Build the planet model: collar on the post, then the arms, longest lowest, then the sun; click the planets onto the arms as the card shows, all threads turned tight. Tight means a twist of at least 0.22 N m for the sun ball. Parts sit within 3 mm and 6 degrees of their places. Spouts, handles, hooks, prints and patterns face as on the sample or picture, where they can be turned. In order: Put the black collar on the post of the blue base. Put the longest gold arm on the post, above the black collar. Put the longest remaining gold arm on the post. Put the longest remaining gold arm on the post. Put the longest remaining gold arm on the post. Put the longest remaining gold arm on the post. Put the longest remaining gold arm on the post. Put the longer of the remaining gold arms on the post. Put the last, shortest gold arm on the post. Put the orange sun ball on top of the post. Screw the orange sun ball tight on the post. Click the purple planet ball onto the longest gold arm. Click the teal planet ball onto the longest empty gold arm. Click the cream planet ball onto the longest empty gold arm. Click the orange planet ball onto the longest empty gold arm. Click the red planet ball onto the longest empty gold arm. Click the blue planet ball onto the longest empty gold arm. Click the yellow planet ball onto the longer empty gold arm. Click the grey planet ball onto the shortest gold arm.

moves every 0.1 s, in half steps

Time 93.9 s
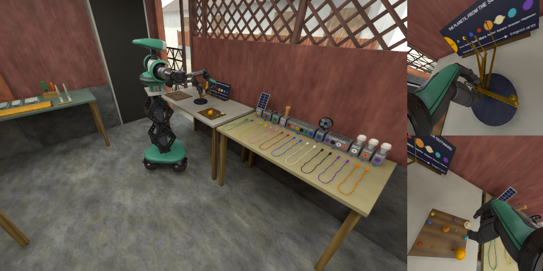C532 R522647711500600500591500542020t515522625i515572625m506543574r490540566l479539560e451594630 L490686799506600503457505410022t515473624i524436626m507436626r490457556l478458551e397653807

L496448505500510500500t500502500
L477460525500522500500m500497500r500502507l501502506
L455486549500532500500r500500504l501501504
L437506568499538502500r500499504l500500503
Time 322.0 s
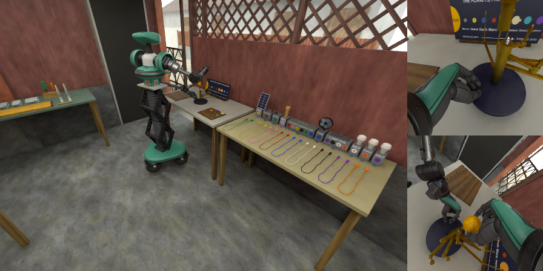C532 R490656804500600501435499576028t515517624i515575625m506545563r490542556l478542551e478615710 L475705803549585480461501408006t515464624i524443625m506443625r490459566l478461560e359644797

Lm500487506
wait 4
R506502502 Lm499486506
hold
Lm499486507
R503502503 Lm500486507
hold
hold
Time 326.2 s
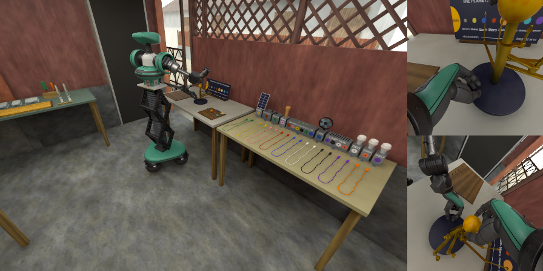C532 R491660801500600502435499576028t515517625i515575625m506545563r490543556l478542551e477616708 L475705803549585480461501408006t515464624i524443625m506442625r490459566l478461560e359644797

R506506502500534503500
R506506502499566502500t500515498
R504506501499594502500i501485497
R503506503499604502500
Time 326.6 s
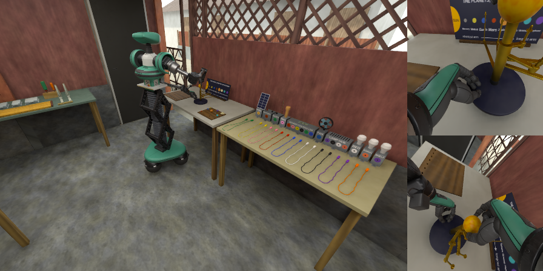C532 R491661801499600501472499596028t514517624i516574625m506545563r490543556l478542551e476615699 L475705803549585480461501408006t515464624i524443625m506442625r490459566l478461560e359644797

R503504503502604501500t501515498
R505504504500604500500e488512480
R505504504500604500500 Lm499485506
R505504504500608500500t503514498
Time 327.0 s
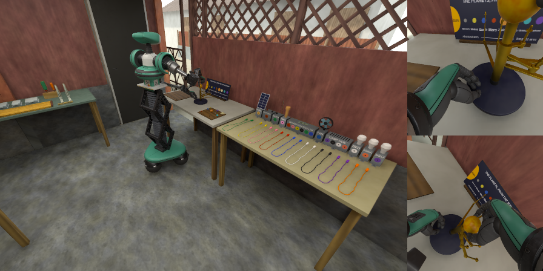C532 R491661801499600501543500590028t513516625i515574625m506545563r490543556l478542551e474616694 L475705803549585480461501408006t515464624i524443625m506442625r490459566l478461560e359644797

R505502504500612500500
R503502505500616500500 Lm500485506
R505502507500618500500
R503502505500584500500t502509499i501493499
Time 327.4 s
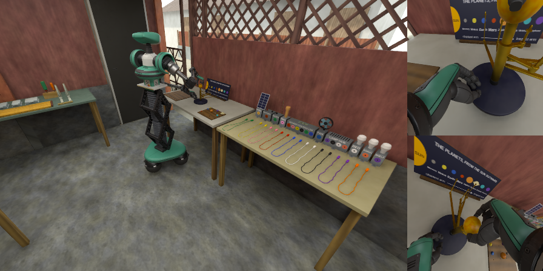C532 R491661801498600502597501524029t513515624i515573625m506545563r490543556l478542551e469628707 L475705803549585480461501408006t515464624i524443625m506442625r490459566l478461560e359644797

R503502505498512499500t501501500i501500500
R503502505498446499500t501500500i500502500e519472454
R502502504500406500500t501499500i500502500
R502504501500388500500t500499500i500502500
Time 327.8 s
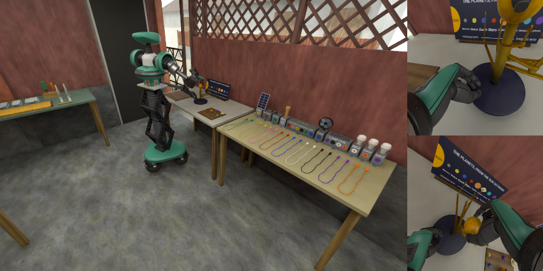C532 R491661801499600501586501551032t514513625i515575625m506545563r490543556l478542551e471625703 L475705803549585480461501408006t515464624i524443625m506442625r490459566l478461560e359643797

R503504500502382501500t499498500i500503500
R503504503502386501500t500498500i500504500m500499502r500499501l500499501e527438455 Lm501485506
R503502503503394503500t500499500r500499502
R506500502503400503500t501501500i500502500m500499506r500497503l500499503
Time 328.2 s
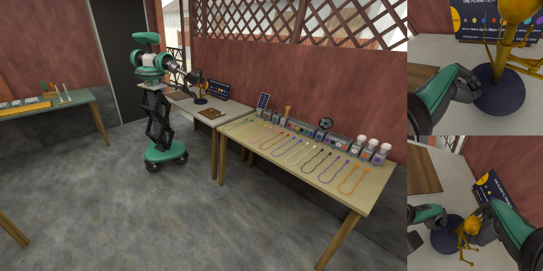C532 R491661801499600500515500599035t514512625i515579625m506544565r490542557l478541552e476614694 L475705803549585480462501408006t515464624i524443625m507443625r490459566l478461560e359644797

R506500502503400503500m500499507r500498506
R504502501502398501500t501502500i500499500m500500509r500499508l501498508
R503502503502404501500t501507500i500493500 Lm500485506
R503502503502418501500t501512500i500488500l501499505
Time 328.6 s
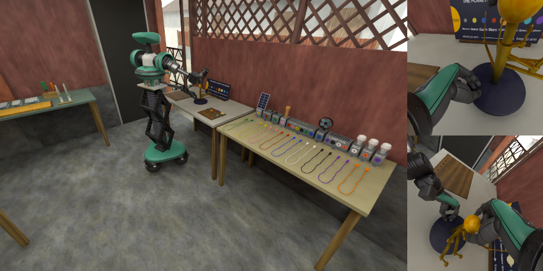C532 R491661801499600501449499586030t515516625i515577625m506544574r490540565l479539559e477615702 L475705803549585480462501408006t515464624i524443625m507443625r490459566l478461560e359644797

R503502503502466501500t500508500i499493500
R503502503500524500500t500503499i501497499m500500499l500500499
R504502501500570500500t500509498i502492498m500500497r500500497l500500498
R504502501500594500500t501513497i502488497l501500497
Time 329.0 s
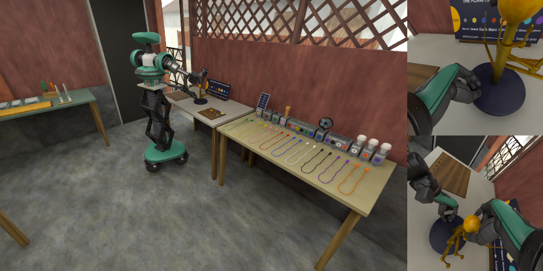C532 R491661801499600501469499595028t515517624i516575625m506544572r490541564l479539558e477615701 L475705803549585480461501408006t515464624i524443625m506443625r490459566l478461560e359644797

R503500503500602500500m500500497r500500497
R502500504500602500500t502515498i501485498m500500497r500500497l501501497e491498464
R502500504500600500500m500500497r500500497
R502498504500606500500m500500497l500500498
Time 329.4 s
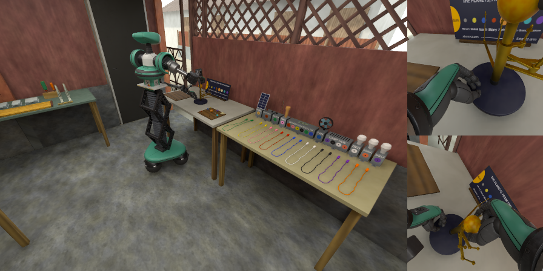C532 R491661801499600501539500592027t514517624i516574625m506544569r490541561l479540555e476614693 L475705803549585480461501408006t515464624i524443625m506443625r490459566l478461560e359643797

R503498505500614500500m500500497r500500497l500500498
R503498505500618500500
R503498505500616500500i501487497m500500497r500501497l500501498 Lm500484507
R502498507499602502500
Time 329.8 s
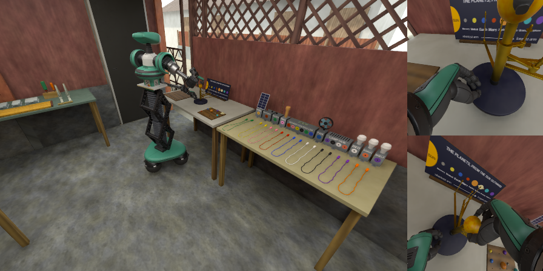C532 R491662800499600502590500544028t513516625i516573625m507544566r490541558l479540553e471625703 L475705803549585480462501408006t515464624i524443625m506442625r490459566l478461560e359644797

R502496507497572500500t503511498i500491498
R502496507497512500500t502503500i501498500m500500501r500499501l500500501
R503498505498454499500t501499500i501500500m500500502l500499501e516476464
R505500504500412500500t501499500i501501500
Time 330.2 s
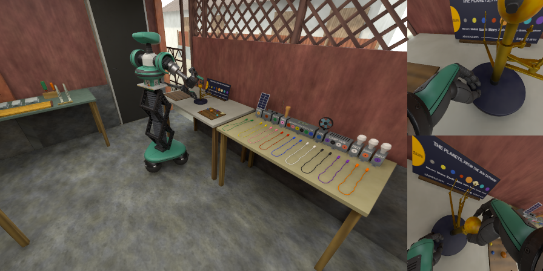C532 R491661801499600502595500530029t513515625i516574625m507544566r491540558l479540553e470627707 L475705803549585480461501408006t515464624i524443625m506443625r490459566l478461560e359643797

R504502501500392500500t500499500i500502500
R503502500500386500500t499499500i500503500 Lm499484507
R503502500500386500500t499497500i500505500
R504504501500392503500t500498500m500500501r500500501l500500501e521448474
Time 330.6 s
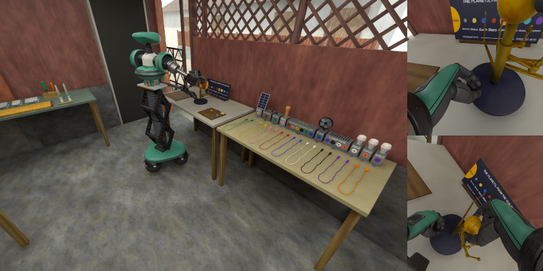C532 R490661801499600501538500592034t513512625i516578625m507544566r491540559l478539553e475616694 L475705803549585480461501408006t515464624i524443625m506442625r490459566l478461560e359643797

R506504502502398501500t501500500m500499504r500500502l500500503
R506502502502400501500m500500506r499501504 Lm500484506
R506502502502400501500i499501500r499501504l500500503
R506502502503402503500t501501500i499499500m500500504r500500505l501500504
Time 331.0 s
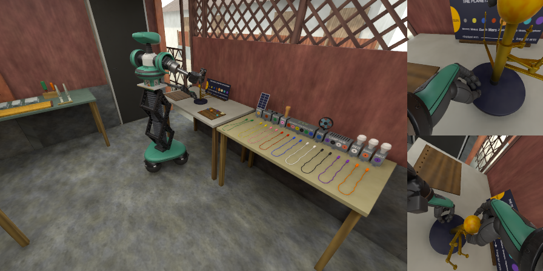C532 R491661801499600501470499595035t514512625i515580625m506544572r490541563l478539557e477613697 L475705803549585480461501408006t515464624i524443625m506443625r490459566l478461560e359643797

R503502503502412501500t501506500i500495500m500500502l501500503 L496524505m501484506
R503500503502430501500t501500500i500499500
R503500503500462500500t501506499i501495499
Rt500499500i500502500
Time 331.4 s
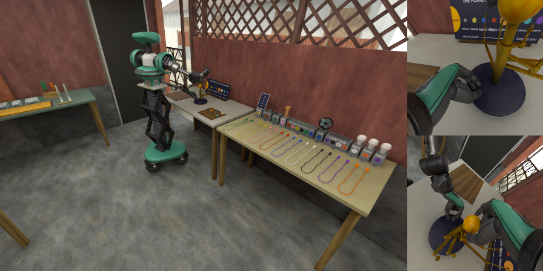C532 R491661801499600502435498576031t515515625i515577625m506544574r490540566l479539559e478615708 L475705803549585480461501408006t515464624i524443625m506443625r490459566l478461560e359644797

hold
hold
R502502501499516502500t500505500i500496500
R502502501499536502500t500511500i500489500 Lm500484507
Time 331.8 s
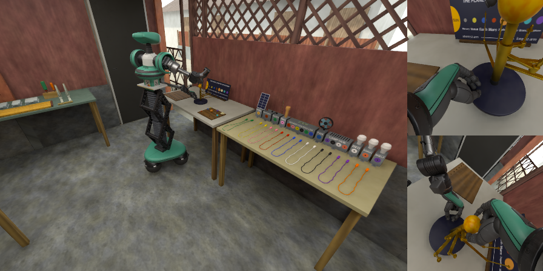C532 R491661801499600501441498580029t515516625i515577625m506544574r490540566l479539559e478615707 L475705803549585480461501408006t515464624i524443625m506443625r490459566l478461560e359643797

R503502503498564499500t500504500i500496500
R502502501498588499500t502508499i501493499m500500498r500500498l500500498 Lm500483507
R502502501500600500500t503514497i502489497m500500497r500500497
R500500503502600501500t503515497i501487497m500500497l501500497
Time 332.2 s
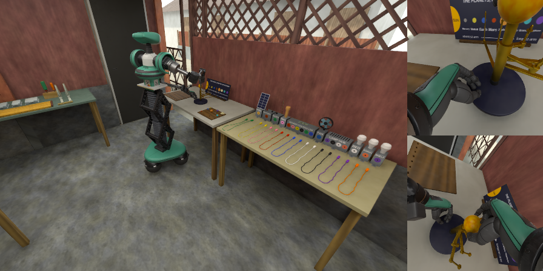C532 R491661801499600500497499600027t513518624i516575625m507544572r490540564l479539558e477612696 L475705803549585480461501408006t515464624i524443625m506443625r490459566l478461560e359643797

R500500503502598501500t503516497i501485497m500500497r500500497
R501498506500600500500m500500497r500500497l501501498
R502498507500606500500m500500497l500500498
R502498507500612500500m500500497r500500497l500500498
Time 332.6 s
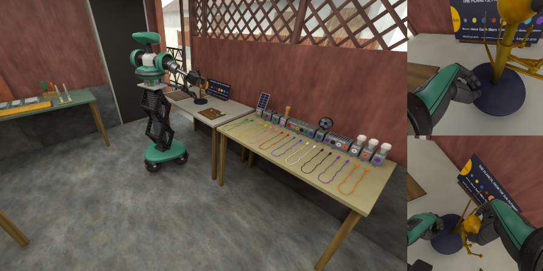C532 R491662800498600501564500577027t513518624i515575625m507544568r491540561l479540555e475615694 L475705803549585480461501408006t515464624i524443625m506443625r490459566l478461560e359644797

R502496507500616500500
R504496508500618500500t505516497m500500497r500501497l500501498 Lm500483507
R504496508498596499500t503511499i501491499m500500499r500500499l500500499
R502496507498528499500t501503500i500498500m500500501r500500501l500500501
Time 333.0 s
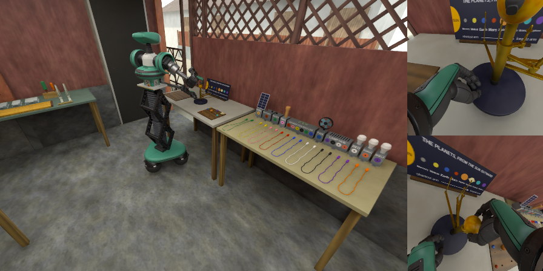C532 R491662801499600502599501517028t512517624i514575625m507544565r491540558l479540553e470627709 L475705803549585480461501408006t515464624i524443625m506443625r490459566l478461560e359644797

R502496507498458499500t501500500i500501500
R503498505498410499500t501499500i500501500
R504500501498390499500t501499500i501502500
R504504498500386500500t500498500i501503500
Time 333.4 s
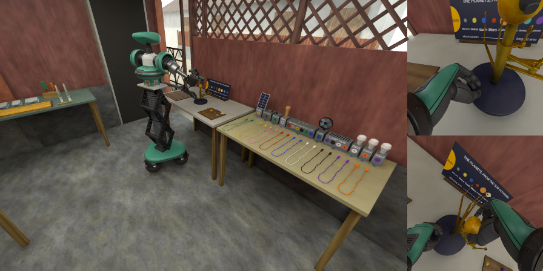C532 R490661801500600501570500572031t513514625i515577625m507544567r491540560l479540554e473620699 L475705803549585480461501408006t515464624i524443625m506443626r490459566l478461560e359643797

R504504501500388503500t499498500i500503500e523438452 Lm500482506
R504504501500392503500t500498500
R506502502502398501500t501499500i500501500m500500504r500500502l500500502
R506502502502402501500m500500505l500500503
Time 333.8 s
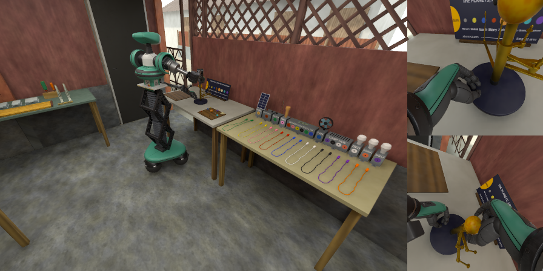C532 R490661801499600501503499600034t513513625i515579625m507544569r491540561l479540555e477611693 L475705803549585480461501408006t515464624i524443625m506443625r490459566l478461560e359644797

R506502502502402501500t502500500m500500505
R506502502502406501500t501505500i500495500m500500504r499500505l500499504
R503502503502414501500t501511500i500490500 Lm501483507
R503502503502442501500t500512500i500489500
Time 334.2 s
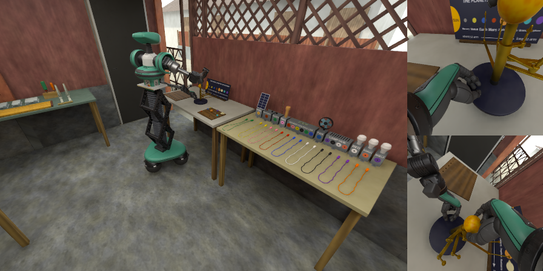C532 R491661801499600502444498583028t515517625i514575625m507544574r490540566l478539560e478614703 L475705803549585480462501408006t515464624i524443625m506443625r490459566l478461560e359644797

R503502503500500500500t501502500i501498500r500500501l501500500
R503502503497552500500t500508498i501493498m500500498r500501498l501501498
R504502501499584502500t501514497i502488497m500500497r500500497
R503502503500594500500r500500497l501500497 Lm500482507
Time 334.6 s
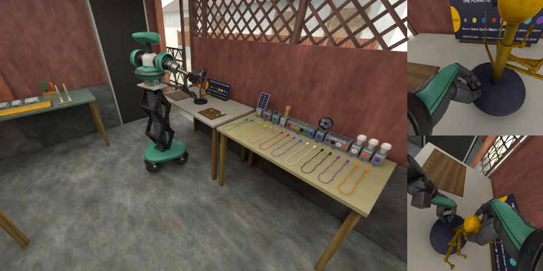C532 R491661801499600501478499598027t514518624i515574625m507544572r490540564l479540558e478613699 L475705803549585480462501408006t515464624i524443625m507443625r490459566l478461560e359644797

R503500503500598500500t502516497i501486497m500500497r500500497l501500497
R502500504500598500500m500500497r500500497
R502500504500600500500i501486498m500500497r500500497l500500498
R502498504500606500500m500500497r500500497l500500498
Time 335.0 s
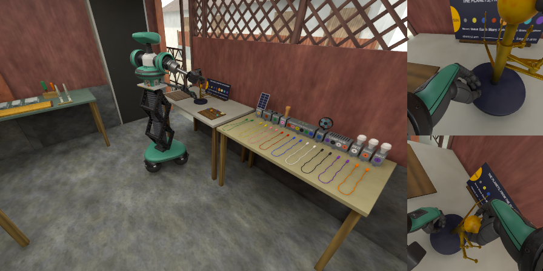C532 R491662801499600501546500589026t513518624i515574625m507544568r490540561l479539555e477612693 L475705803549585480461501408006t515464624i524443625m506443625r490459566l478461560e359644797

R503498505500612500500
R505498507500616500500t504515497m500500497r500501497l500501498
R503496505498610499500
R503496505498596499500m500500497l500501498
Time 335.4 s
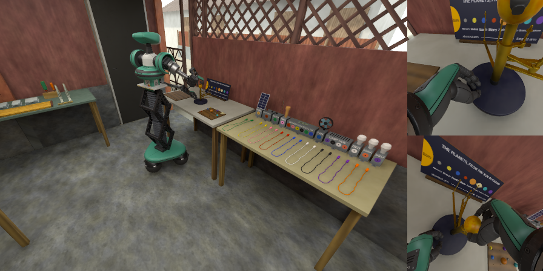C532 R491662800499600502595501531027t513517624i515574625m507544565r490541558l478540553e473623704 L475705803549585480462501408006t515464624i524443625m506443625r490459566l478461560e359644797

R503498505497556500500t502509499i501492499m500500499l500500499
R503496505497494500500t500501500i500499500m500500501r500500501l500499501
R503498505498440499500t500499500i500501500m500500502
R503500503500404500500t500499500i500502500
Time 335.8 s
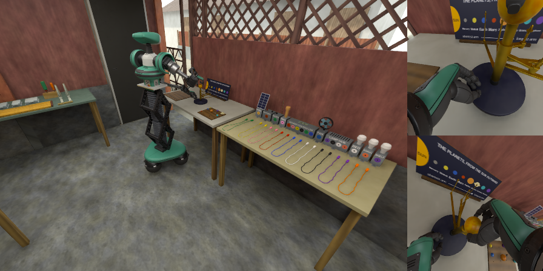C532 R491661801500600502591500542030t514515624i515575626m507544566r490541558l478540553e472624706 L475705803549585480461500408006t515464624i524443625m506443625r490459566l478461560e359644797

R502502501499388502500t500499500 Lm500482506
R503502500499386502500t499498500i500502500
R504504501500390500500t499497500i500503500e521438458
R504504501502396501500t500498500
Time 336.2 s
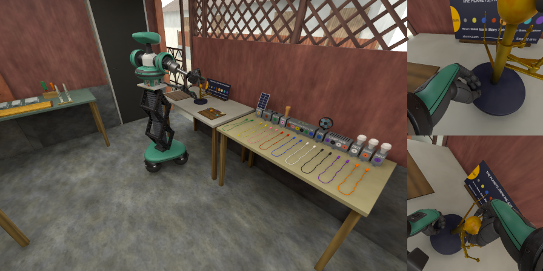C532 R490661801500600500534500594034t513513624i515578626m507544566r490541558l478540553e476613694 L475705803549585480461501408006t515464624i524443625m506442625r490459566l478461560e359644797

R506502502502402501500i501502500m500500502r500500502l501500502
R506502502502404501500t501501500m500500505r500498503l501499502
R506502502502402501500t501501500i500501500m500500506r500498503l501499503
R504502501500406503500t502503500i500498500m500500506r500500506l500500505
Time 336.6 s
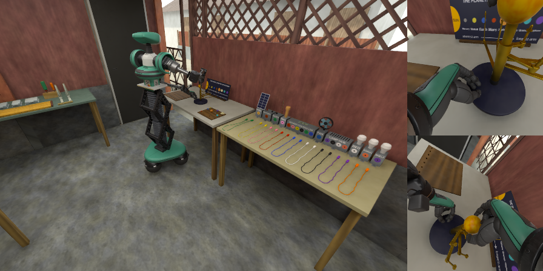C532 R491661801500600501468499595034t514513624i515580626m507543571r490539562l479539556e478611697 L475705803549585480461501408006t515464624i524443625m506442625r490459566l478461560e359644797

R503502503500414503500t502507499i500493499m500500502r500501503l500501503 Lm500483507
R503502503502434501500t501502500i500498500m500500502r500501503l500500503
R503502503502466501500i500501500l500500501
Ri500503500
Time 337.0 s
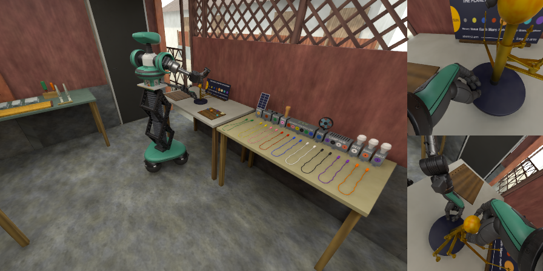C532 R491661801499600502435498576031t515515624i515578625m507543574r490540565l479539560e478613707 L475705803549585480461500408006t515464624i524443625m506443625r490459566l478461560e359644797

Rt499500500i500502500
hold
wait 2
R506504502
hold
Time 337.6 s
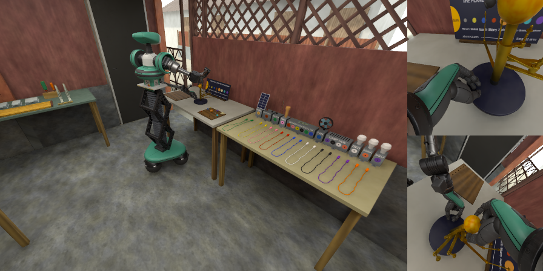C532 R491661801499600502435498576032t515515624i515579625m507543574r490540565l479539560e478613707 L475705803549585480461501408006t515464624i524443625m506442625r490459566l478461560e359644797

hold
hold
R503502503498514499500t500505500i500495500
R504502501498534499500t500511500i500489500 Lm501483507
R504502501498566499500t500503500i500497500
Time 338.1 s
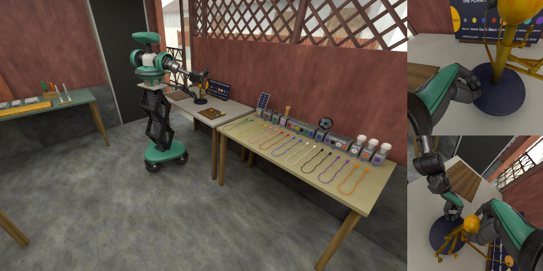C532 R491661801500600501444499583028t514517625i515576626m507543574r490540565l479539560e478613705 L475705803549585480461500408006t515464624i524443625m506443625r490459566l478461560e359644797

R504502501500590500500t502508499i501494499m500500498r500500499l500500498 Lm501482507
R502500501500598500500t503512498i502488498m500500497r500500497l501500497
R500500503502598501500t503514497i501487497m500500497
R501500506502598501500t503515497i501484497m500500497r500500497l501501497 Lm500482507
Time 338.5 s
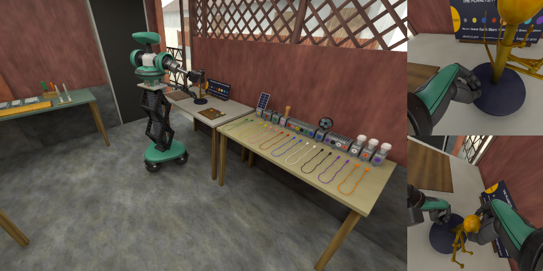C532 R491662800500600500506500600026t513519624i515576625m507544571r490540563l479539557e478609694 L475705803549585480462501408006t515464624i524443625m507443625r490459566l478461560e359644797

R501498506500598500500t503516497i501485497m500500497r500500497
R502498507500602500500m500500497l500500498
R502496507501608498500m500500497r500500497l500500498
R505496507501614498500
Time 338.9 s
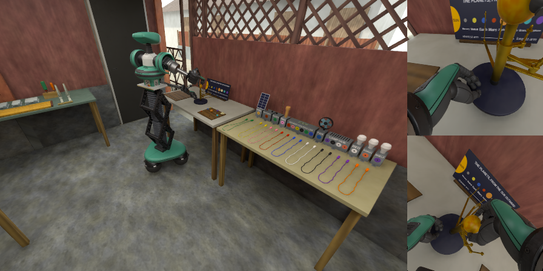C532 R491662800499600501570500571026t513518624i515574625m507544568r491540560l479540555e476615696 L475705803549585480462501408006t515464624i524443625m506443625r490459566l478461560e359644797

R505496507500618500500t505517498i502487498m500500497r500501497l500501498
R504496508498600499500t503512499i501491499m500500498r500500499l500500499
R504496508498534499500t501504500i500498500m500500501r500500501l500500501
R504496508498464499500t501500500i500501500 L497524503
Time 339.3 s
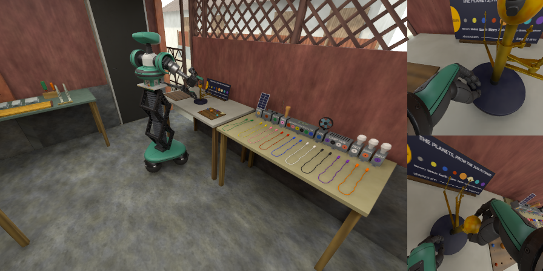C532 R491662800499600501598501518027t511517625i514574625m507544565r491540558l479540553e472625709 L475705803549585480461501408006t515464624i524443625m506442626r490459566l478461560e359644797

R505498507498414499500t502499500i501502500
R505502504500392500500t501499500
R506502499500386500500i500503500 Lm500482506
R504504498499388502500t499498499i500504499e519438451
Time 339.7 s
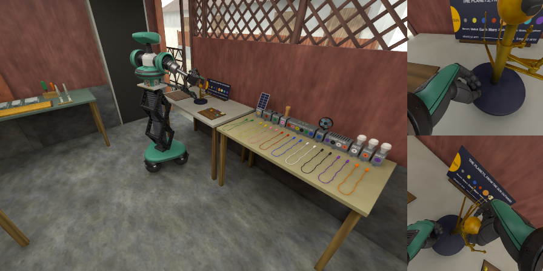C532 R491661801500600501564500577032t513514625i515577625m507544567r491540560l479540554e476615696 L475705803549585480462501408006t515464624i524443625m506442626r490459566l478461560e359644797

R506504499499394502500i500503500
R506502502502402501500t500499500m500500502r500500502l500500501
R506502502502404501500t501500500m500500504r500500503l501499502
R506502502502404501500t502501500m500500505r500500504l500499504
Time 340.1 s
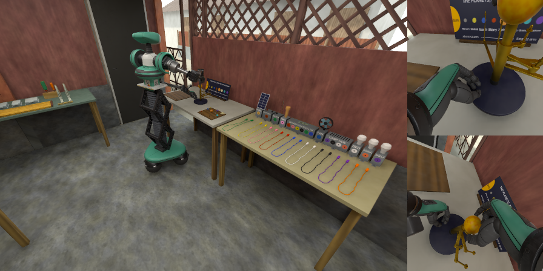C532 R491661801500600500498500600034t513513624i515580625m507543569r491540561l479540555e478609694 L475705803549585480461501408006t515464624i524443625m506442625r490459566l478461560e359643797

R506502502500404503500t502504500i500497500m500500505r499500505l500499504
R505502504500412503500t502509500i500491500l500500503 Lm500483507
R505500504502432501500t501512500i500489500
R503502503500488500500t500501500i500498500
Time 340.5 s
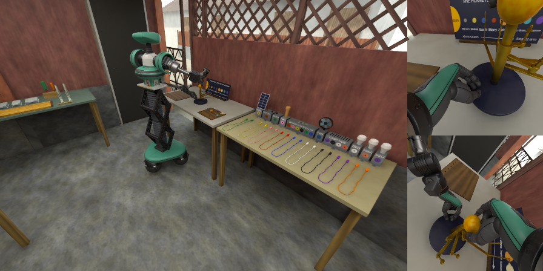C532 R491661801499600501446499584028t515517624i515576626m507543574r490540566l479539559e479612705 L475705803549585480462501408006t515464624i524443625m506442625r490459566l478461560e359643797

R502502501500544500500t499506499i501494499m500500498r500501498l500500499
R503502500500580500500t501512498i502489498m500500497r500500497l501500497
R504502501500592500500t502514498i502488498
R503502503500596500500t503516497i502485497m500500497r500500497l501501497
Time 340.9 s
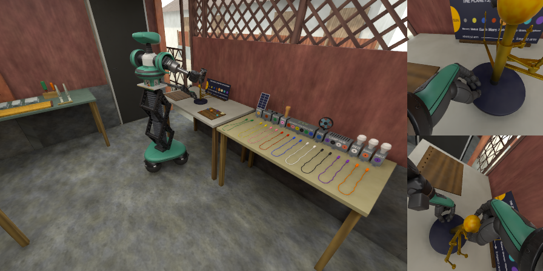C532 R491661801500600501483499599026t514518624i516575626m507543571r490540564l479539557e478610696 L475705803549585480462501408006t515464624i524443625m506442625r490459566l478461560e359643797

R502500504500596500500i501484497m500500497r500500497l501501497
R502500504500596500500m500500497
R502500504500602500500i501485497m500500497r500500497l500500498 Lm501483506
R503498505501610498500
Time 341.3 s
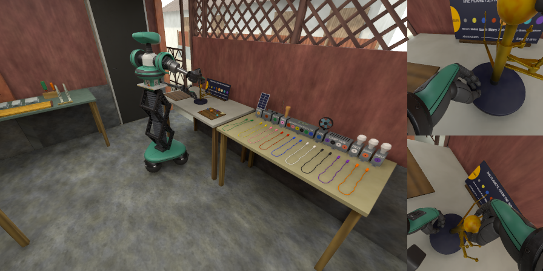C532 R491662800499600500549500587026t514518624i515574625m507544568r490540560l479540554e477611694 L475705803549585480462501408006t515464624i524443625m506442625r490459566l478461560e359643797

R505498507501616498500m500500497r500501497l500500498
R505498507501614498500
R505496507500600500500t504516497i501486497m500500497r500501498l500501498
R505496507498572499500t504512499i501491499m500500499
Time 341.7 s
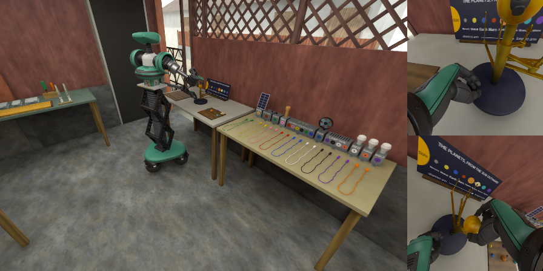C532 R491662800499600502596501528027t513517624i515573625m507544565r490541558l479540552e473623707 L475705803549585480462501408006t515464624i524443625m507442625r490459566l478461560e359643797

R505496507498512499500t501504500i500497500m500500501r500500501l500500501
R505498507498454499500t501500500i500501500e515474466 Lm500483507
R505500504498412499500t501499500i501502500e524452432
R503500503500392500500t500499500i501502500
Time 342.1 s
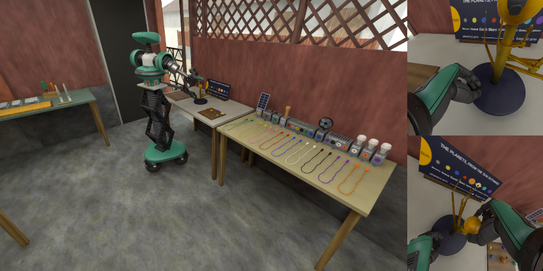C532 R491662801500600501589500546030t514514625i515575626m507544566r490541558l478540553e474620703 L475705803549585480461501408006t515464624i524443625m506442625r490459566l478461560e359643797

R504502501500386500500t499499500i501503500 Lm500484507
R504502501500386500500t499498500i500503500
R504502501500394503500t500499500i500504500m500500502r500499502l500500501e515452476
R506502502502402501500t501500500m500500505r500498503l500499504
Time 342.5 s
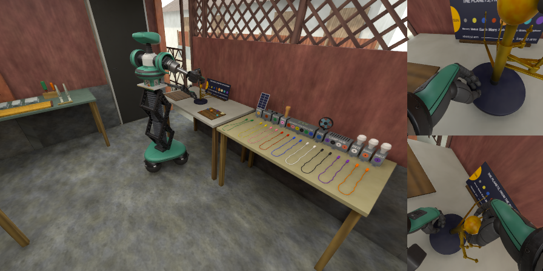C532 R491662801499600500531500595034t513513625i516579626m507544566r490541559l478540553e478609693 L475705803549585480462501408006t515464624i524443625m506443625r490459566l478461560e359644797

R506502502502406501500m500500506r500498503
R504504501502404501500m500500506r500500502l501499504
R505502504502406501500t501501500r500501505l501500504 Lm500483506
R505502504502414501500t501506500i500495500r500501504l501500502
